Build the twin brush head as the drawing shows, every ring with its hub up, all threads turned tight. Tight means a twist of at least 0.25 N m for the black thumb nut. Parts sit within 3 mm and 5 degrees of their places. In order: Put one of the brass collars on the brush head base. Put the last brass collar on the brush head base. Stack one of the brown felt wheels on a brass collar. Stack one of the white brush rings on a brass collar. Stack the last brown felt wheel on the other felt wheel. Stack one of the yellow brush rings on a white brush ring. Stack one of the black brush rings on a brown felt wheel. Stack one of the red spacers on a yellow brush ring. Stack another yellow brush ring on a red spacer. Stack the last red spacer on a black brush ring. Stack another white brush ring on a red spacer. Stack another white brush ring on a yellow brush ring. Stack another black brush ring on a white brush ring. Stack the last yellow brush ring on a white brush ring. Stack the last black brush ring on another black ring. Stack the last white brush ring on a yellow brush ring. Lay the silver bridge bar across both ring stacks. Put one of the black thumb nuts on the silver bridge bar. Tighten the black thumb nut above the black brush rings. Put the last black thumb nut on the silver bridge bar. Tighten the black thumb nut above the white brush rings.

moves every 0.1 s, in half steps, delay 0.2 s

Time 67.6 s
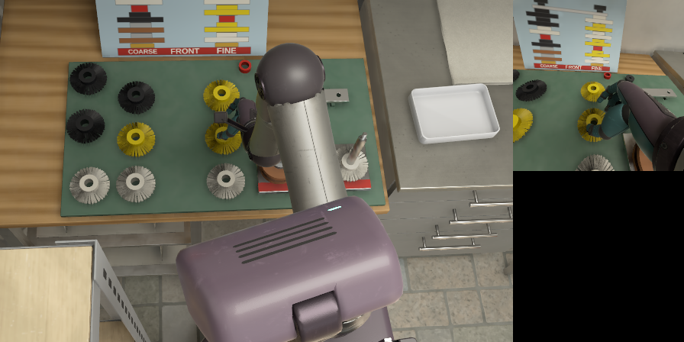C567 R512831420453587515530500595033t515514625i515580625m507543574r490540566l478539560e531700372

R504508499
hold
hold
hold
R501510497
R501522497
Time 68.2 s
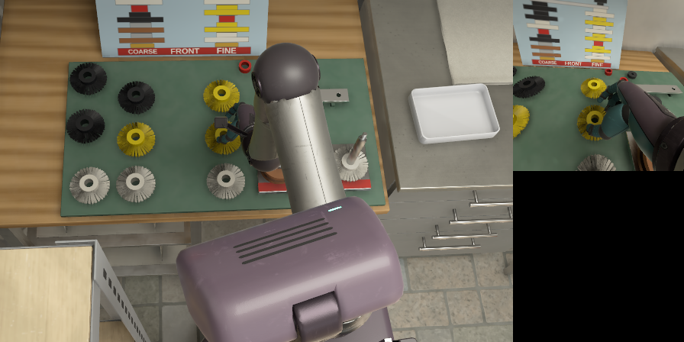C567 R511835421452586515530500595033t515514625i515580625m507543574r490540566l478539560e530705376

R501536497500498500500
R504544499e486544522
R504542499e488542521
R504534499
R502518499500500500500
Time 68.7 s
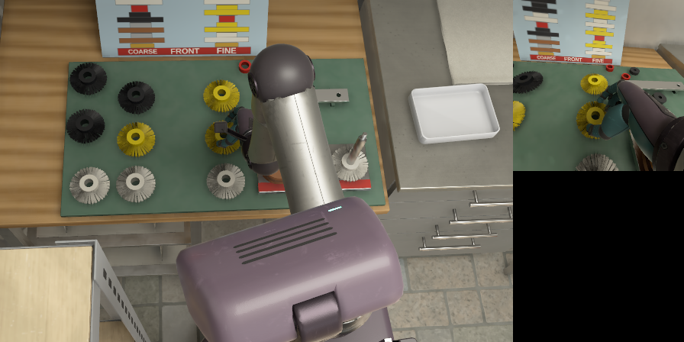C567 R512842420452587515529500596033t515514625i515580625m507543574r490540566l478539560e529710379

hold
hold
Rt498506499i499494500
Rt498512499i499488500
hold
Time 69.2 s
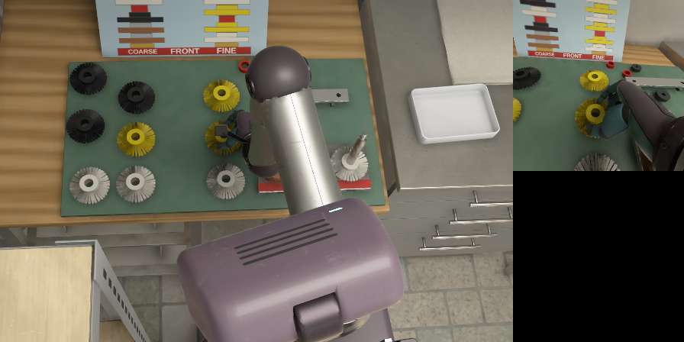C567 R512844421452587515529500596033t517514625i515580625m507543574r490540566l478539560e528714381

Rt499500500i500498500
Rt500505499i501496499m500500499r500500499l500500499
Rt500511498i502490498m500500497r500500497l501500497
R501500497t500515497i502486497
R501488497m500500497r500500497l501501497
R501468497t500517496i501484496m500500497r500500497l501501497
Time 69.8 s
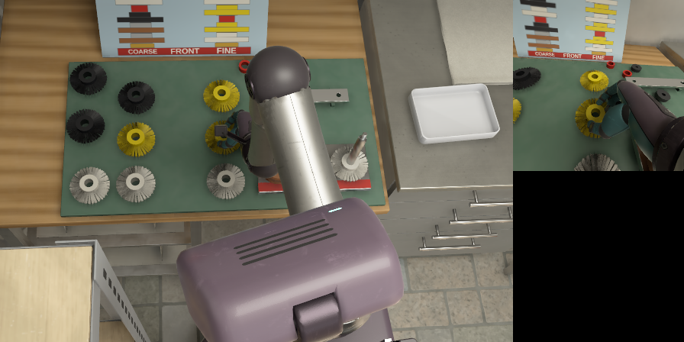C567 R512845421452587515529500596022t517521624i516571625m507543573r490540565l479539559e528714381

R503438497t500514497i501487497m500500497r500500497
R507410495500502500500t501509499i501492499m500500497r500500497l500500498
R513388495500504500500t501507499i501494499m500500497r500501497l500500498
R520372495500506500500m500500497
R527366493500506500500m500500497l500501498
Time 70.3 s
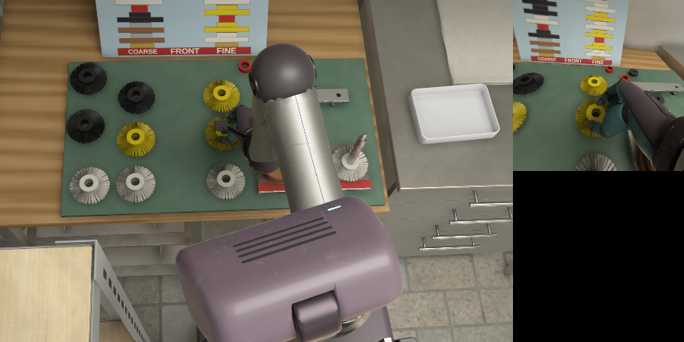C567 R512836420452587515530500596021t515522624i515571625m507543568r490540560l479540554e530706376

R537366489500508500500m500501498r499501499
R550372485500512500500l500501499
R563380480500518500500m500501499r500501499
R583394476500524500500r500501499
R596408471500528500500t501509499i500491498
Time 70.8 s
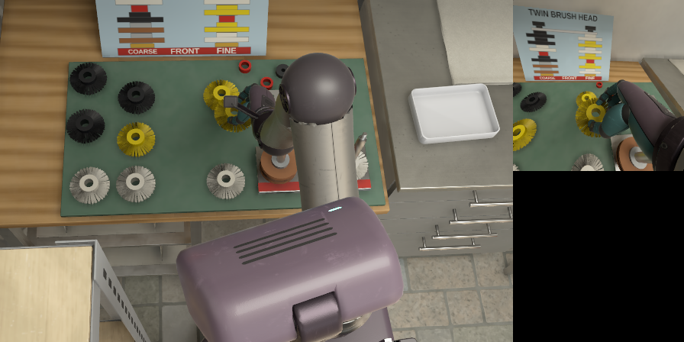C567 R518809419454587518535500594021t516522624i516571625m507544564r490541557l478541552e539683356

R612430468500532500500t501510498i501489497r500501499l500501499
R621450464498534501500t501512498i501488497
R629466464498536501500t502514497i502486497
R631474463500536500500t501513498i501489498
R633478462500538500500t501511498i501490498m500500499
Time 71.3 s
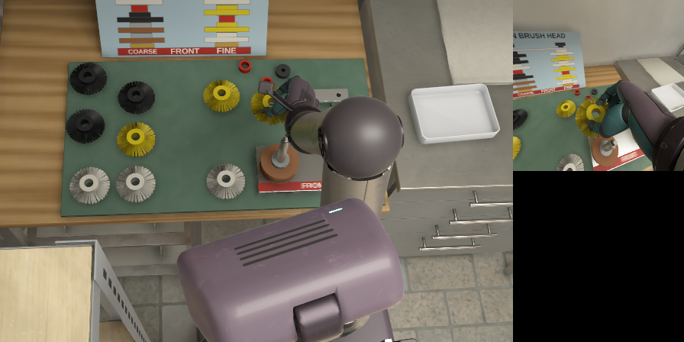C567 R538791413458587527553500585021t516522624i515571625m507545563r490543556l478542551e548670333

R633482462500538500500t501509499i501492499
R633488462500538500500t501510498i502490498
R629496464500538500500t501512497i502488497
R618510468500534500500t501514497i502486497
R600522472499530498500t501516496i502484496
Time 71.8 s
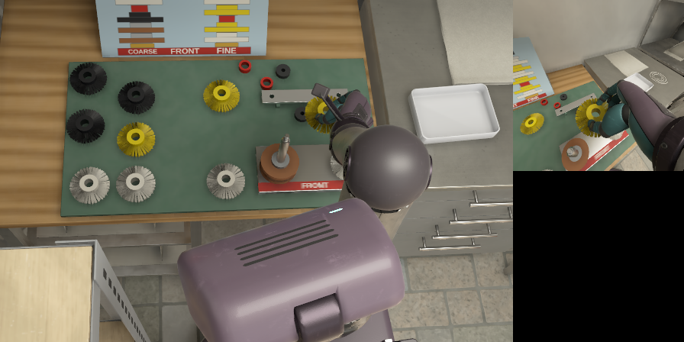C567 R566786406466587537574500567021t516522624i515571625m507545562r490543556l478542551e554668323

R569530480499520498500
R541530490t501514497i502486497e501512551
R518522496500504500500t500508499i500492499e499510539
R508512497t500506499i500493499e498506524
R501504497502502499500m500500501e499502511
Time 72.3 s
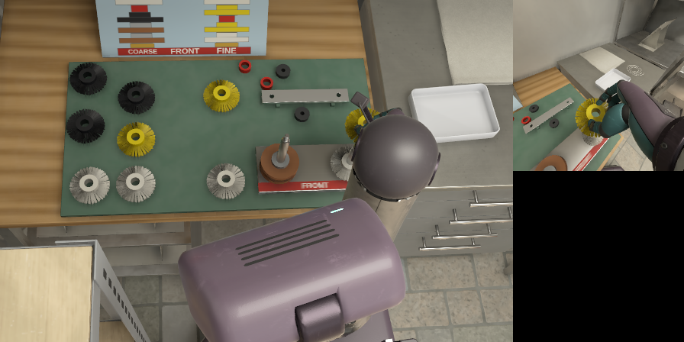C567 R585790401474587542586500552021t516522624i516571625m507545562r490543556l478542551e556669328

Rl500500501
hold
hold
hold
hold
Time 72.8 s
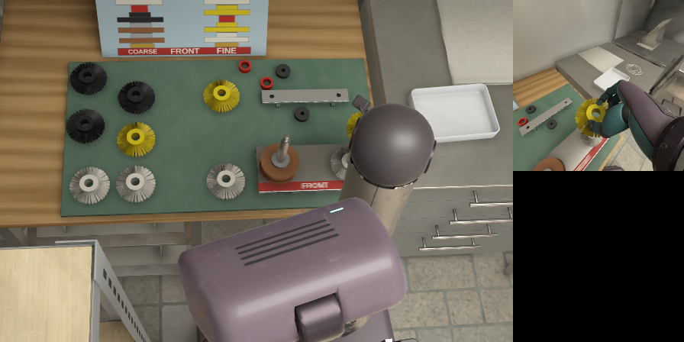C567 R586792401475587543586500551022t516522624i515571625m507545563r490543556l478542551e556669331

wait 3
R500512500
R500526500
R500542500
R502550499
R501554497
R501556497
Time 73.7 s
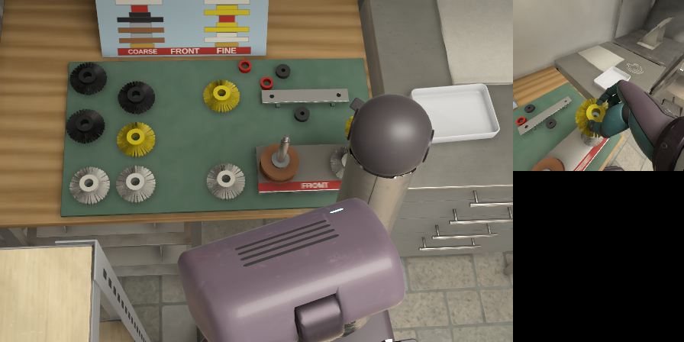C567 R586796401475587543586500551022t516522624i515571625m507545563r490543556l478542551e556671337

R501566497
R501578497
R501594497
R501604497
R501600497e513606610
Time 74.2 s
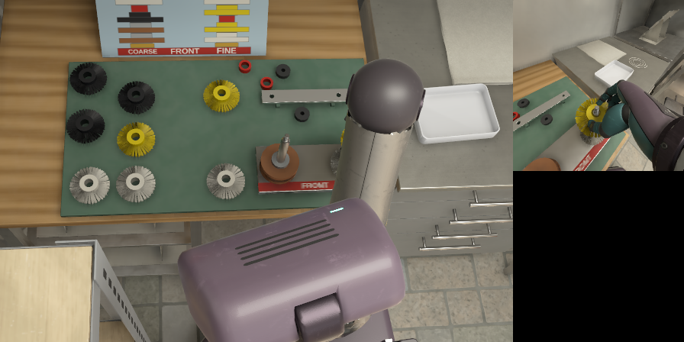C567 R586809401475587543586500551022t516522624i515571625m507545563r490543556l478542552e559681356

R501588496
R499566496
R501544496
R501524497
R501512497t500505499i501495499
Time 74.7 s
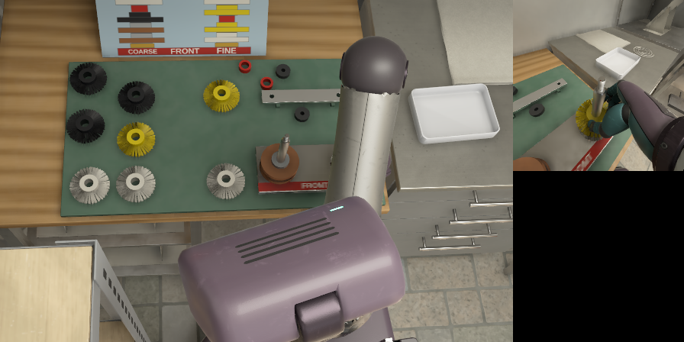C567 R586829401475587543586500551022t516521624i515571625m507545563r490543556l478542552e562701377

R499504498t500502500i500498500
R499498498t500499500i500501500
Rt500497500i500503500
Rt500495500i500505500
Rt500493500i500508500m500499505r500500503l501498503
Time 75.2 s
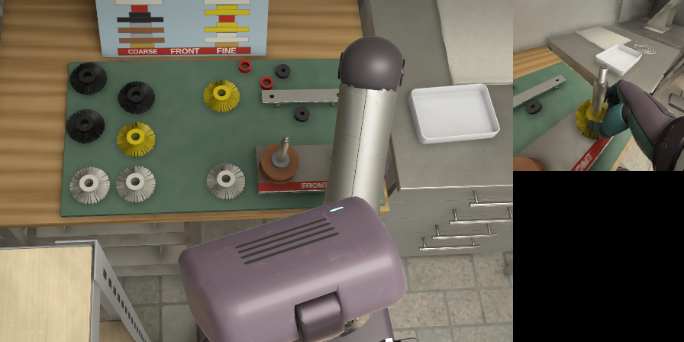C567 R586832401475587543586500551023t516521624i514572626m507545563r490543556l478542552e563705380

Rt499495500i500505500m500500506r500499504l500499503
Rm500500506r500498507l501498505
Rm500500506l500500503
R502490499r500501503l500500503
R502476499r500500502l500500502
